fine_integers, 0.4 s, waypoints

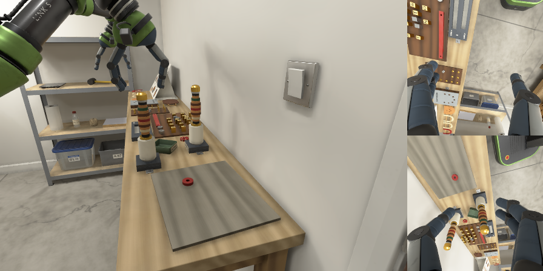R 561 50 303, 5 16 -99, -96 28 0, 74, tips 0 -46 145, 12 45 146, -12 45 146. L 534 707 297, 0 0 -100, -100 0 0, 126, tips 0 75 145, 12 -74 147, -12 -74 147. Base. Camera 475 -524 383, 37 85 -36, 92 -40 0
56078,4957,30310,-18057,23942,1535,7404,0,-4602,14542,1152,4523,14634,-1151,4501,14644,53356,70739,29730,22188,-22179,-5,12610,0,7519,14543,1151,-7409,14653,-1152,-7409,14653,0,0,0

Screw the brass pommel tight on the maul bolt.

done
